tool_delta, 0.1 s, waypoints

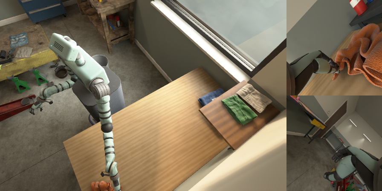R -880 1242 509, -27 93 -27, -66 -38 -65, 43, tips 13 12 105, 18 67 105, 3 67 105. L -146 1297 -63, 11 96 -25, -37 28 89, 0, tips 13 -38 105, 19 -44 106, 2 -41 105. Base. Camera 1342, 2 88 48, 100 -3 0

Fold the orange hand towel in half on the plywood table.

R500499499500500500501t500500500m500500500 L498499470496500500500t504470485i497521490m502508495 B501500500
